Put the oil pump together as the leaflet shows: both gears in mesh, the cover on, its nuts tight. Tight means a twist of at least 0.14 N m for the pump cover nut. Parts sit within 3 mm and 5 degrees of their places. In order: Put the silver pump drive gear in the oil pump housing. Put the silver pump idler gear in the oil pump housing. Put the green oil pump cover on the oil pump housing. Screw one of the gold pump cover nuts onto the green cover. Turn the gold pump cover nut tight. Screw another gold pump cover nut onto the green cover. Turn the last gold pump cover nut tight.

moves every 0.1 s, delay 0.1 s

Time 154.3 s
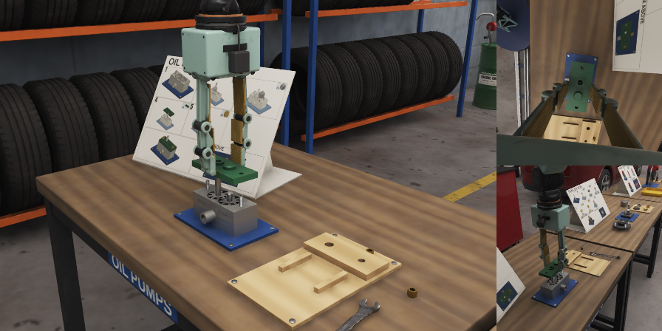C521 R486582481500600500577500564057e416405462

hold
hold
R500501500500499501500
R500503500
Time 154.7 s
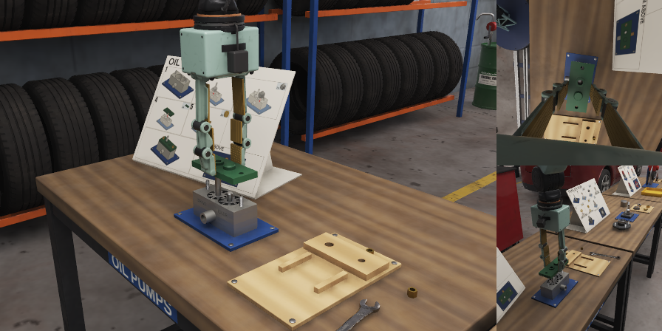C521 R486582481500600500577500564057e416405462

R500505500
R499505500
R500504500
R500504500
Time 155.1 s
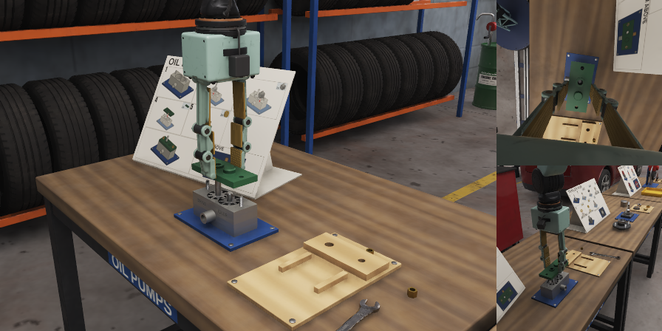C521 R486585481500600500576501565057e417406462

R500504500
R500505500
R500505500
R500505500
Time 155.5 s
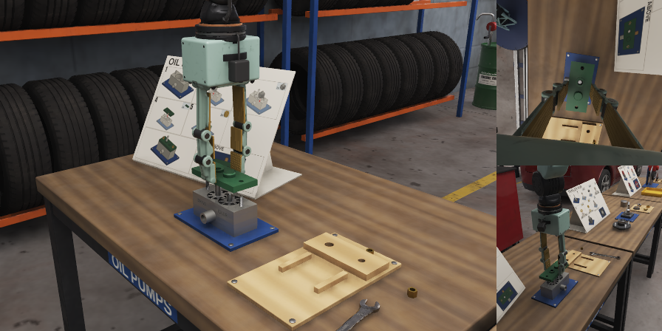C521 R486587481500600500576501565057e419408462

R500505500
R500504500
R500504500
R500504500
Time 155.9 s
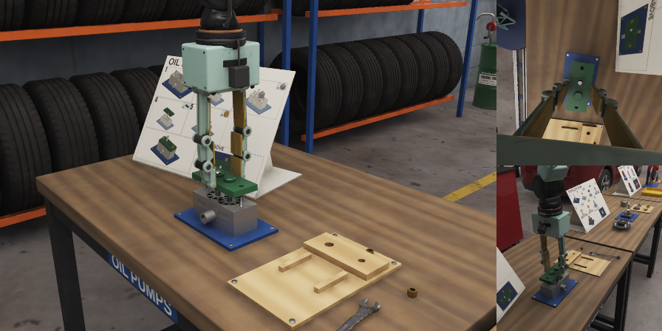C521 R486589481500600500576500565057e420409463

R500505500
R500504500
R500504500
R500504500
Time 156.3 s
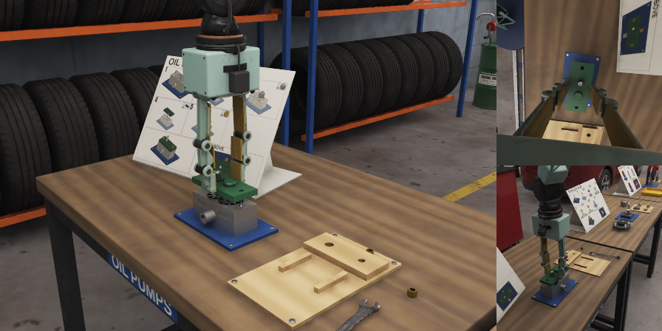C521 R486592481500600500576501565057e421410463

R500505500
R500505500
R500505500
R500505500
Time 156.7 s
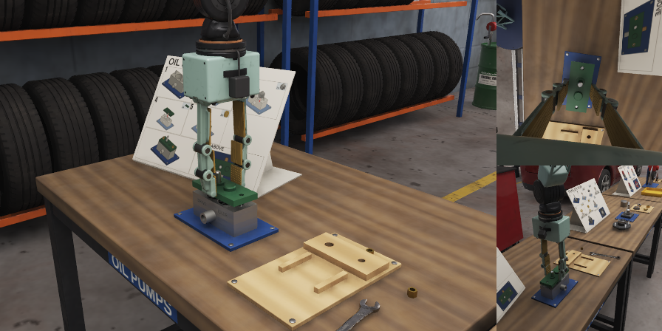C521 R486594481500600500576500565057e422412463

R500504500
R500504500
hold
hold
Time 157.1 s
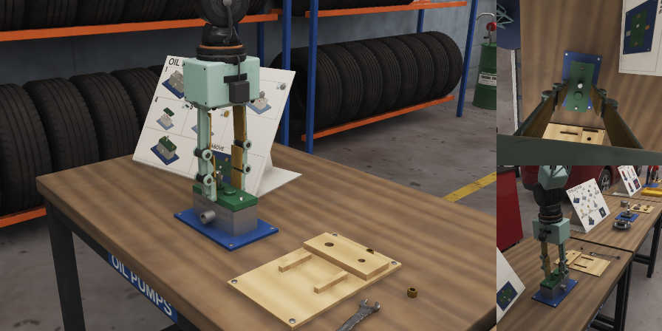C521 R486596481500600500576500565057e423413464

R500500500500500500500
hold
hold
R500499500
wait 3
R500500500500500500510
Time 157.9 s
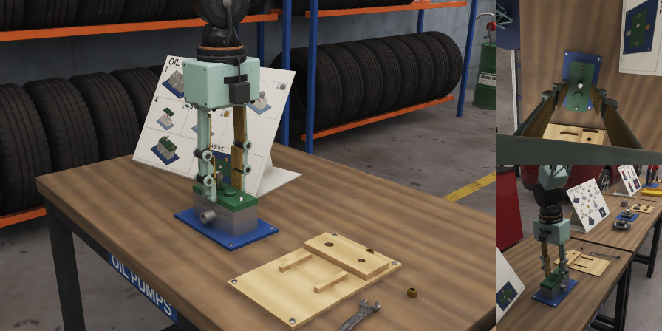C521 R486596481500600500576500565057e423413463

hold
hold
hold
hold
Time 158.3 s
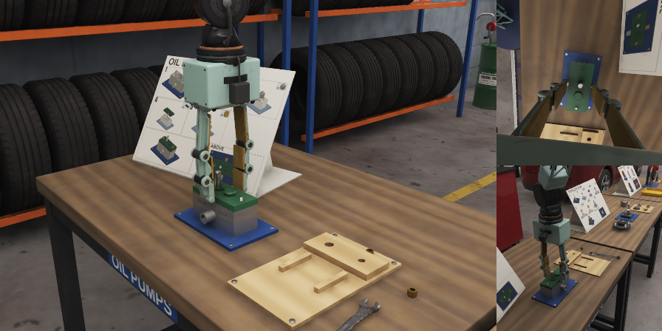C521 R486596481500600500576500565068e423413463

hold
R500492500
R503484497500500500460
R515479487500499500500
R530481475500497500500
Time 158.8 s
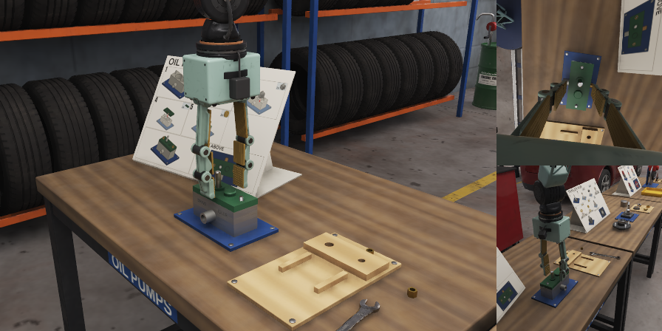C521 R486593480500600500576500565068e422411463

R540490467500496501500
R543500463500496500500
R545509462500495500500
R544510462500495499500
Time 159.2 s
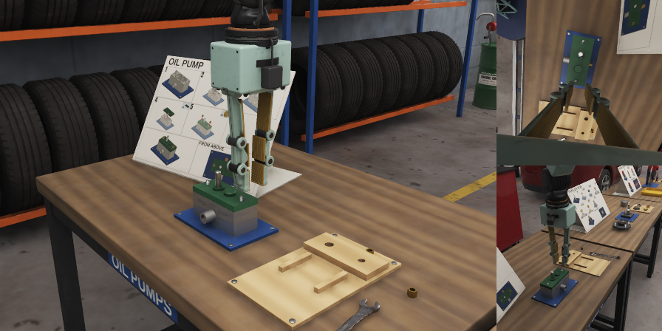C521 R504588466499600500572501569028e429416451

R544510463500494498500
R545510463499494498500
R545510462499494498500
R544511463499494498500
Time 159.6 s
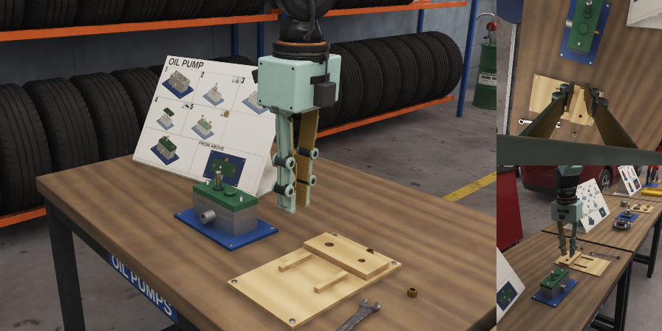C521 R520591452498600501567501574028e437425444

R544511463499494497500
R545511462499494497500
R544511462499494498500
R543511464499495498500
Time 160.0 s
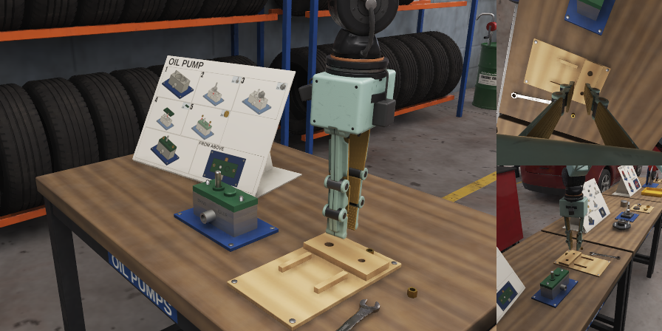C521 R539595437498600501560501580028e447439434

R539512468499496497500
R534513471499497497500
R527513478499498497500
R520514483499498498500
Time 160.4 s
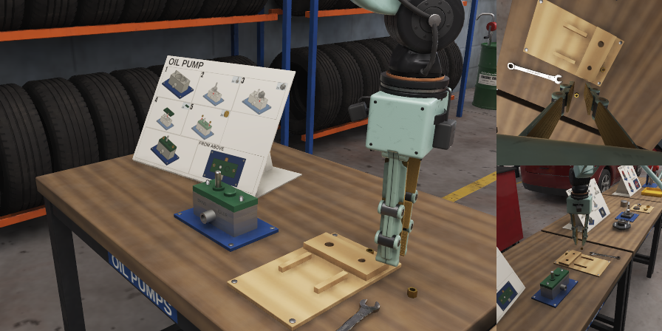C521 R555599423498600501554501584028e455456426

R512512491
R505510496
R501506500
hold
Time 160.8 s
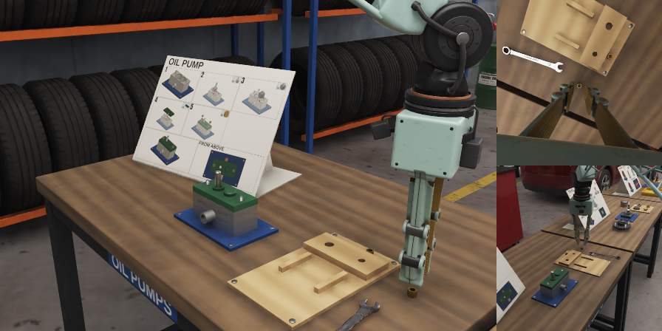C521 R561604419499600500553501585028e458464424

hold
R500500500500500499500
hold
hold
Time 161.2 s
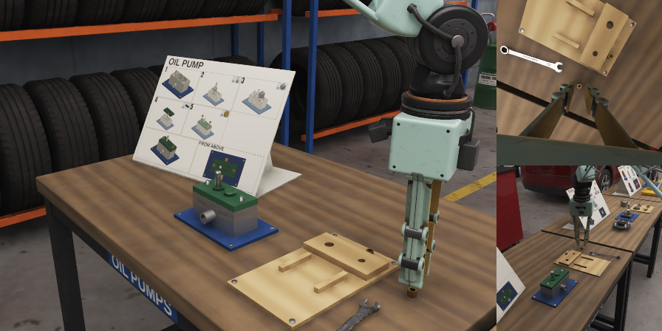C521 R561605419500600500553500585028e458463424

R500503500
R500506500
R500510500
R500512500
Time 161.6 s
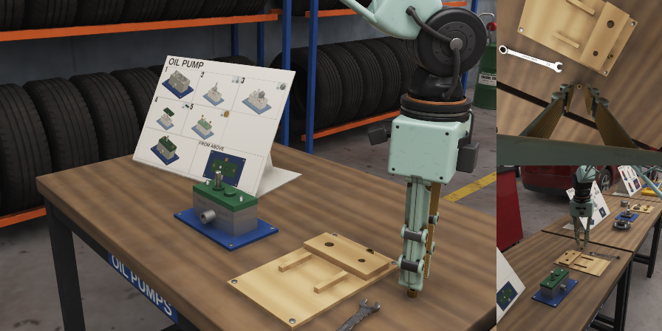C521 R561606419500600500553500585028e458465424

R500511500
R501508500
R501504500
R500503500
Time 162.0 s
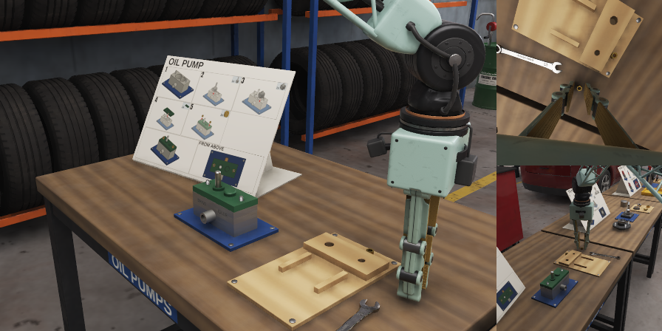C521 R561611419500600500553500585028e459467424

R500502500
hold
hold
R499500500500500500472
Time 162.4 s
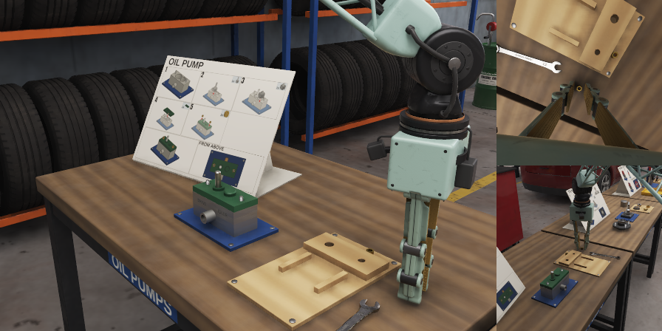C521 R561611419500600500553500585028e459467424

hold
R500500500
hold
hold
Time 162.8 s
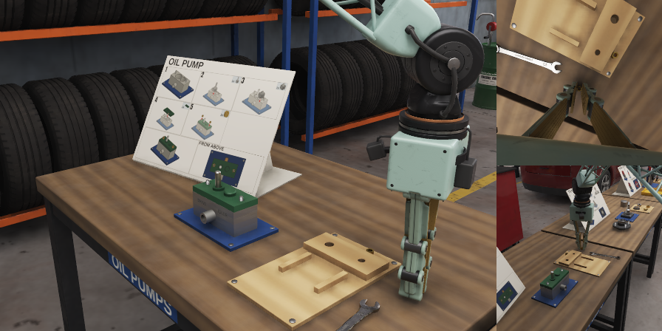C521 R561611419500600500553500585013e459467424

hold
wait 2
R497491502
R492483507500501500500
R478476518500502500500
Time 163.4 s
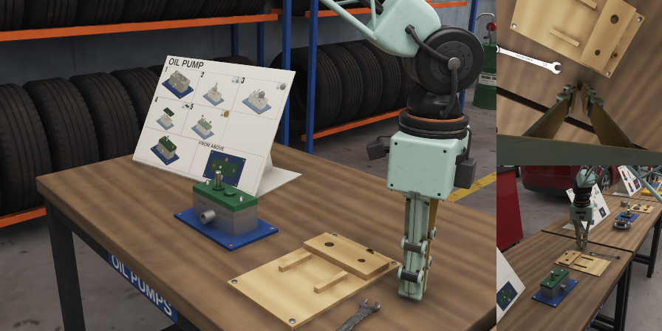C521 R561611419500600500553500585012e459466424

R463478530500503501500
R453480537500504501500
R450483539500504502500
R449487539500505503500
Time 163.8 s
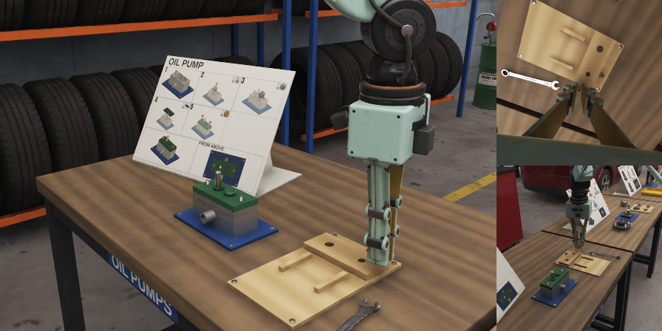C521 R545600432503600500557498582012e448441433

R450487539500505503500
R450487539501505503500
R450486539501505503500
R451487539501505503500
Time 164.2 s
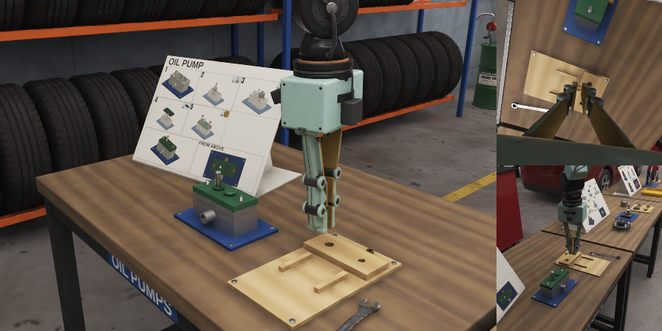C521 R523595448503600499563498577012e436424443

R452488538500505503500
R456490535500504503500
R461492530501503503500
R469494524501502503500
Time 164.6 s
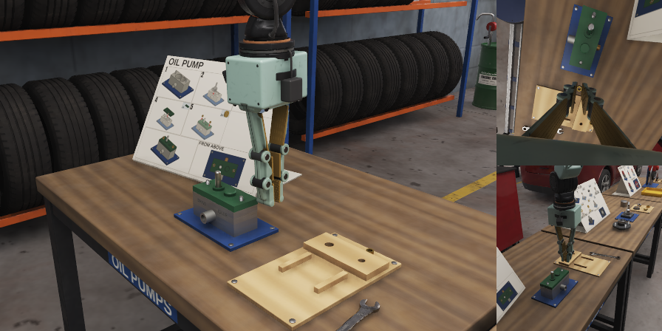C521 R503590463503600499568499573012e426413453

R477498518501502503500
R487502511
R495505505
R499504502
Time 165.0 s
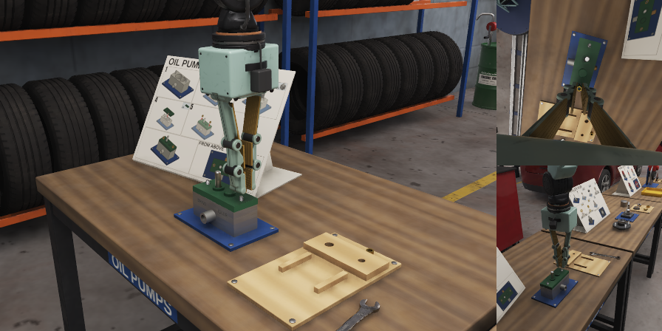C521 R495589470501600499570500572012e423411456

hold
hold
hold
R500502500
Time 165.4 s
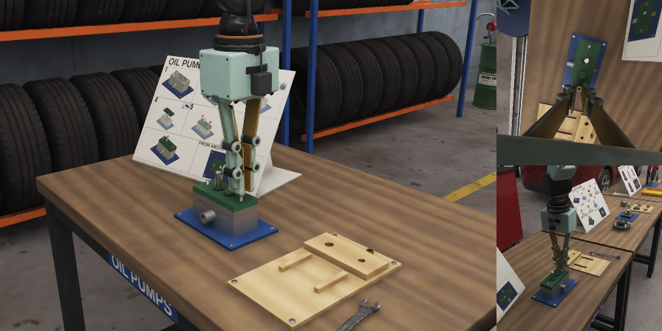C521 R495590470500600500570500572012e424412456

R500503500
R500504500
R500504500
R500504500
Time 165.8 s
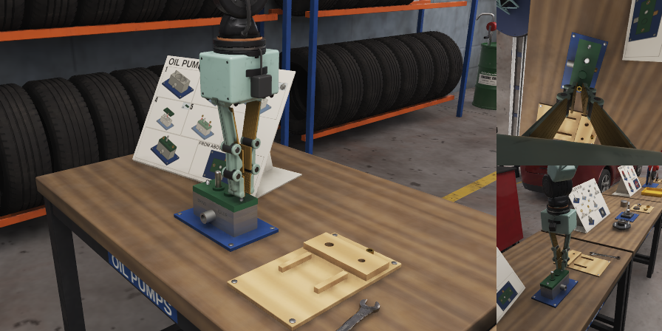C521 R494591470500600500570500572012e425412456

R500504500
hold
hold
R500502500500516500500
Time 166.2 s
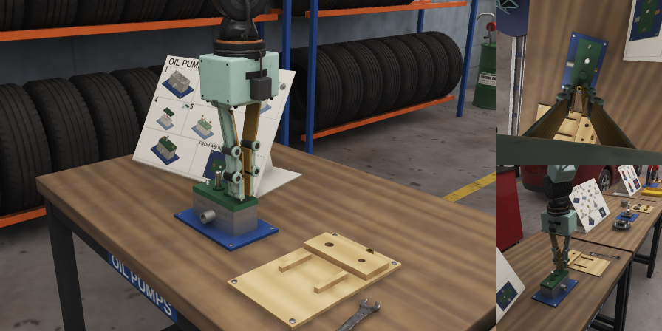C521 R494592470500600500570500572012e425413456

R500502500500532500500
R500502500500539500500
R500502500500541500500
R500502500500542500500
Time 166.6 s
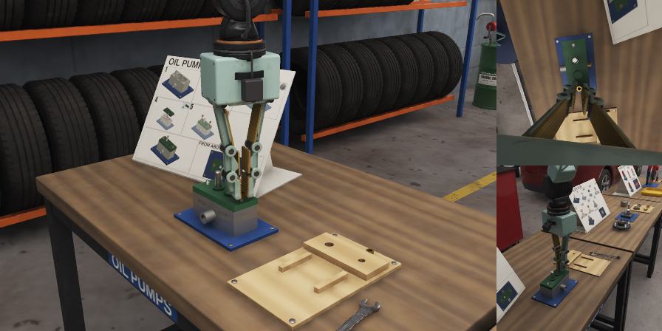C521 R494592470500600500594500534012e425413456

R500502500500541500500
R500502500500541500500
R500502500500542500500
R500502500500542500500
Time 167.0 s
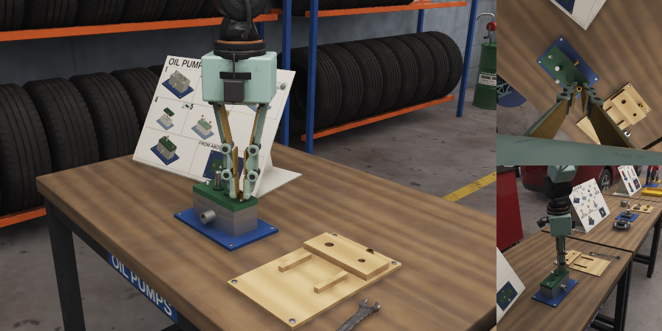C521 R494592470500600500597500474012e425413456

R500502500500541500500
R500502500500542500500
R500502500500542499500
R500502500500542500500
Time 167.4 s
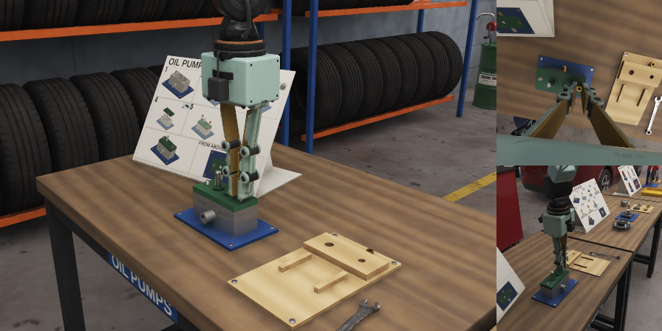C521 R494592470500600500558500418012e425413456

R500502500500541500500
R501502500500541500500
R500502500500542500500
R500502500500542500500
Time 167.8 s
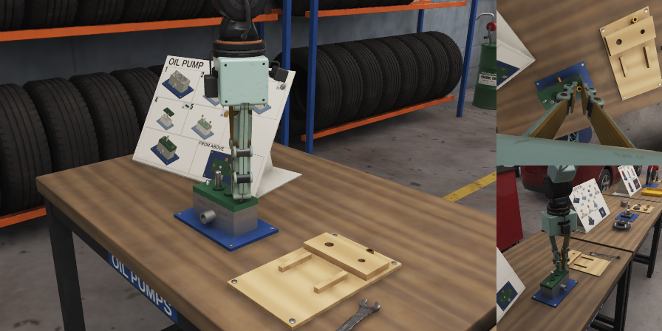C521 R494592470500600500508500400012e425413456

R500502500500542500500
R500502500500541500500
R500502500500541500500
R500502500500542499500
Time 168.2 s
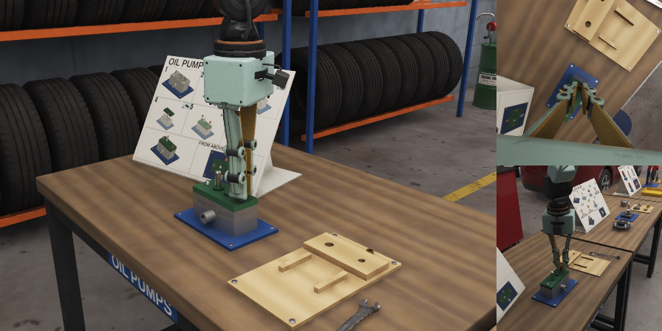C521 R494592470500600500450500414012e426413456

R500502500500542500500
R500502500500541500500
R500502500500541500500
R500502500500541499500
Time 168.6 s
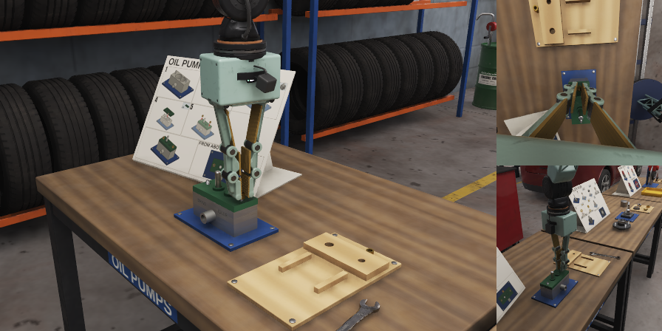C521 R494592470500600500409500458012e425413456

R500502500500542500500
R500502500500542500500
R500502500500542500500
R500502500500542499500
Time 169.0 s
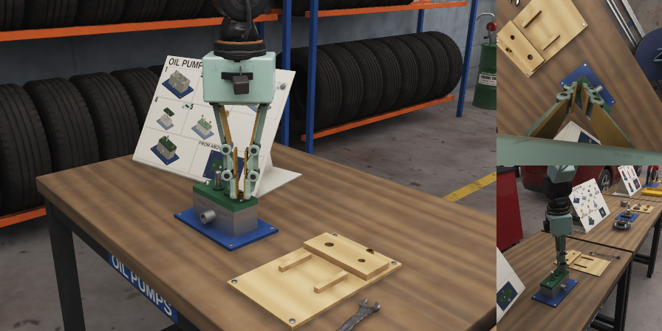C521 R494592470500600500403500526012e426413456

R500502500500541500500
R500502500500540500500
R500502500500538500500
R500502500500529499500
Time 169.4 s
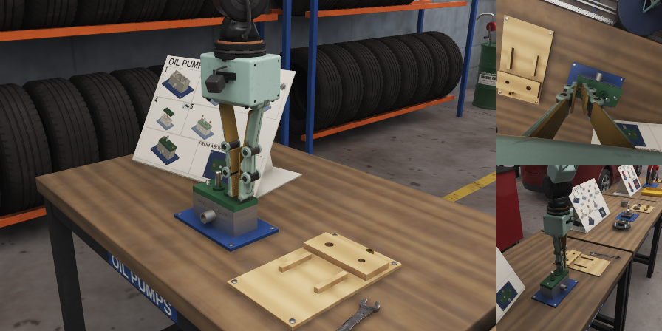C521 R494592470500600500434500575012e426413456

R500502500500518500500
R500502500500508500500
R500502500500503500500
hold
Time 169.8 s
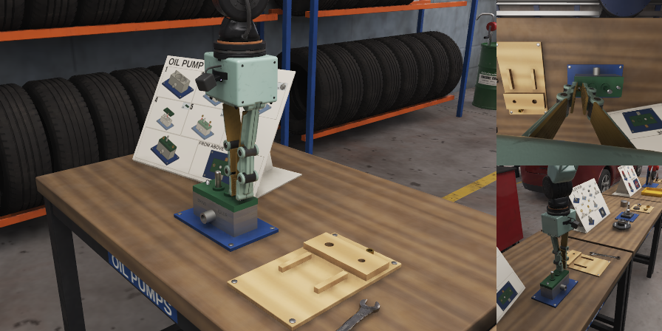C521 R494592470500600500447500585012e426413456

hold
R500500500
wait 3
R500500500500500500510
R500500500500500500506
hold
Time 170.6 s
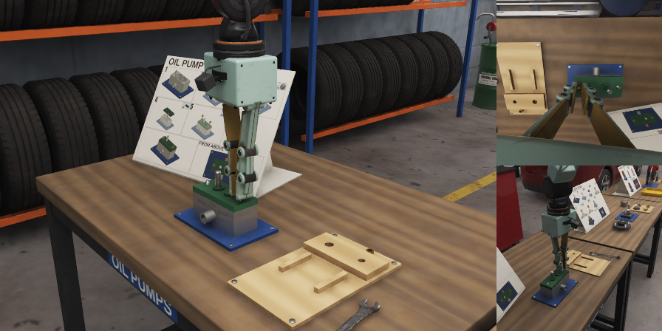C521 R494592470500600500448500585012e425413456

hold
hold
R500500500500495500500
R500499500500488500500
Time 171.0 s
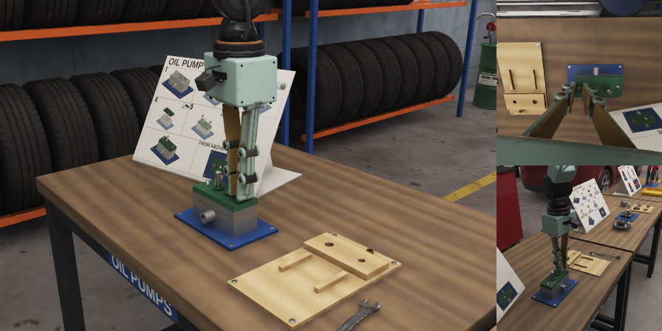C521 R494592470500600500445500584018e425413456

R500498500500476500500
R500498500500465500500
R500499500500459500500
R500500500500459500500
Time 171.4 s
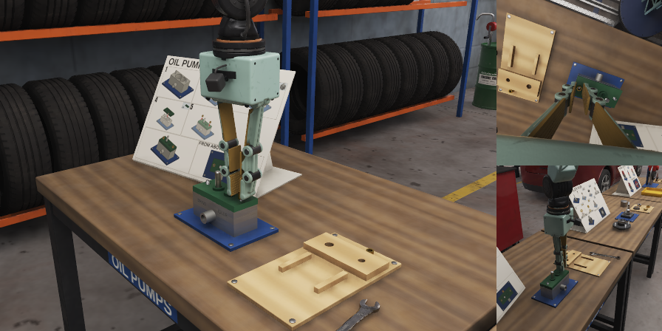C521 R494592470500600500418500557018e425413456

R500500500500460500500
R500500500500460500500
R500500500500459500500
R500500500500459500500
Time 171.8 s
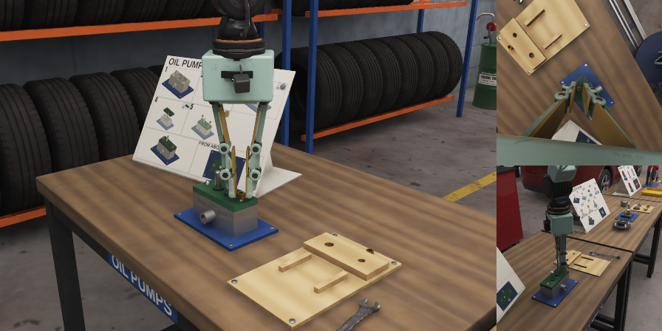C521 R494592470500600500400500500018e425413456

R500500500500459501500
R500500500500460501500
R501500500500460500500
R500500500500460500500
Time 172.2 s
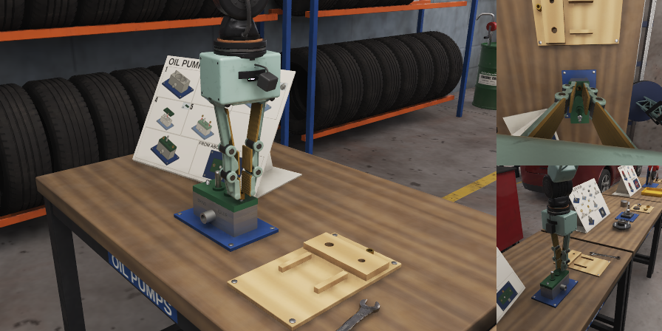C521 R494592470500600500418500443018e425413456

R500500500500460500500
R500500500500460500500
R500500500500459500500
R500500500500459500500
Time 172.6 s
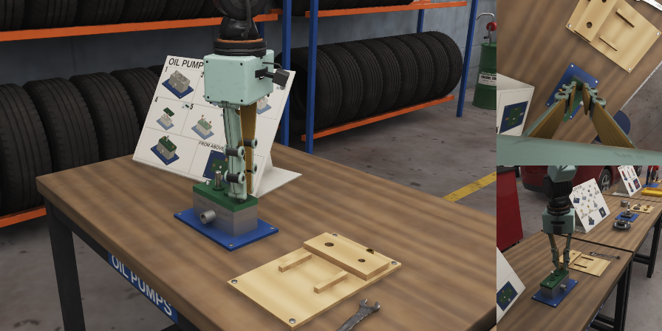C521 R494592470500600500465500406018e425413456

R500500500500459500500
R500500500500460500500
R500500500500460500500
R500500500500459500500
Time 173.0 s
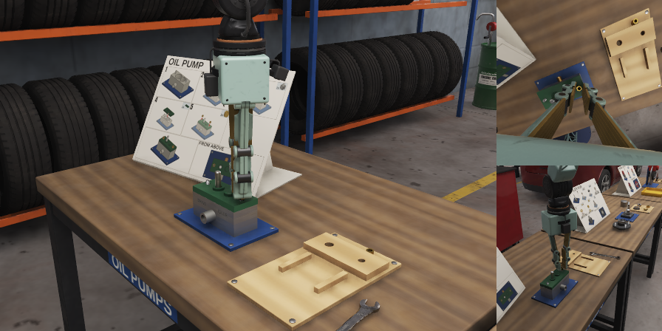C521 R494592470500600500525500403018e425413456

R500500500500459500500
R500500500500460500500
R500500500500460500500
R500500500500459500500
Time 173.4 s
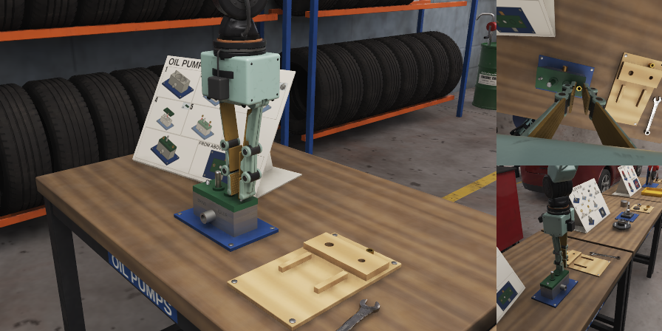C521 R494592470500600500576500435018e425413456

R500500500500459500500
R500500500500460500500
R500500500500460500500
R500500500500460500500
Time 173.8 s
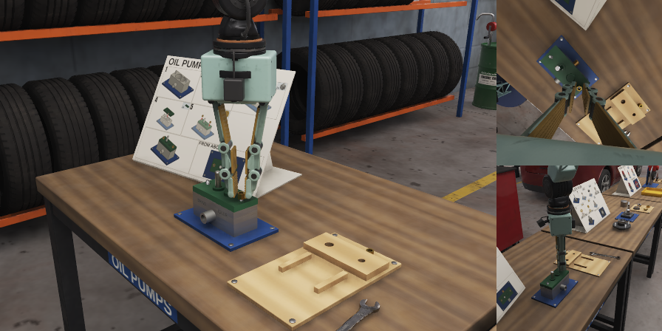C521 R494592470500600500599500490018e425413456

R500500500500460500500
R500500500500459500500
R500500500500459500500
R500500500500459500500
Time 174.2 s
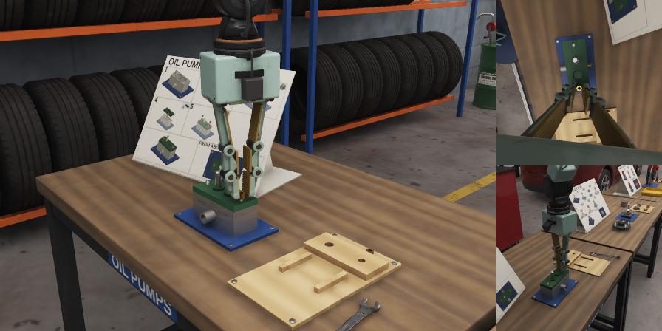C521 R494592470500600500587500549018e425413456

R500500500500462500500
R500501500500470500500
R500503500500480500500
R500502500500490500500
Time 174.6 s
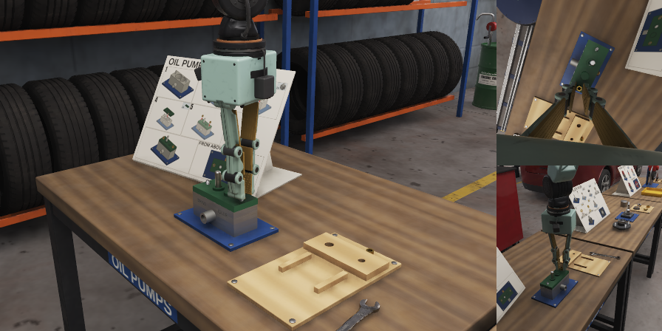C521 R494592470500600500551500586018e425413456

R500501500500496500482
hold
hold
hold
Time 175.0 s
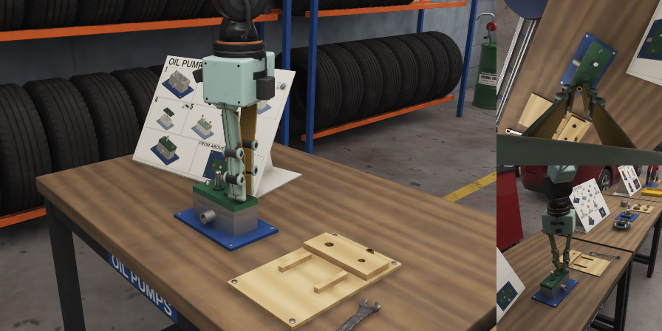C521 R494593470500600500547500588014e426413456

hold
hold
hold
hold
R500500500500515500500
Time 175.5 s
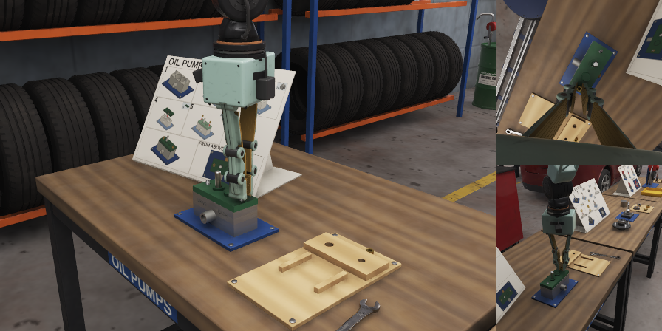C521 R494593470500600500548500588012e426413456

R500500500500531500500
R500500500500539500500
R500500500500541500500
R500500500500541500500
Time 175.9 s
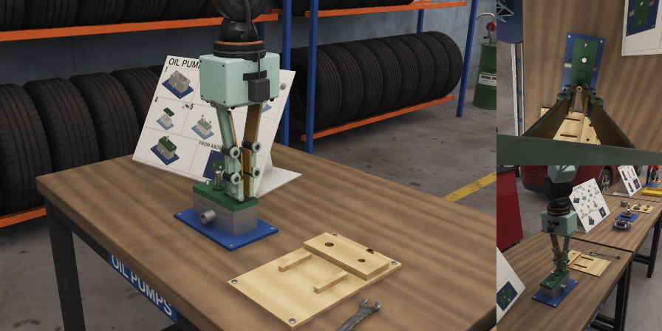C521 R494593470500600500581500559012e426413456

R500500500500541500500
R500500500500541500500
R500500500500541500500
R500500500500541500500
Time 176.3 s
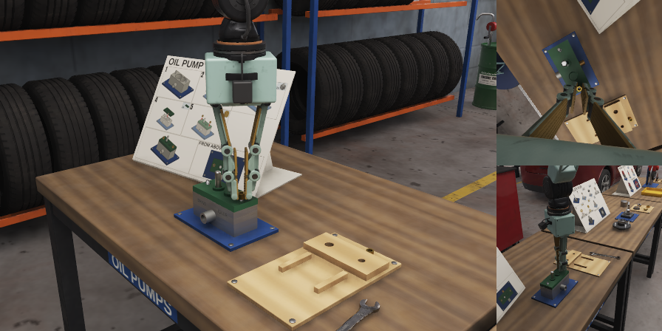C521 R494593470500600500600500494012e426413456

R500500500500542500500
R500500500500542500500
R500500500500541500500
R500500500500541500500
